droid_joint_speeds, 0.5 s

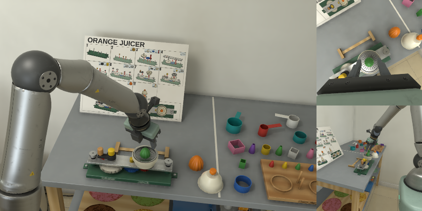R joints 18 15 -20 119 20 27 -27, 452 -275 152, 32 -15 -93, -42 -91 0, 47. Torso joints 532. Base. Camera -473 -351 990, 81 4 -59, 9 -99 5

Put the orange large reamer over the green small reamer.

[0.22, 0.43, -0.05, -0.73, -0.05, 0.64, -0.06, 0.38, 0.000, 0.000, 0.000, 0.000]
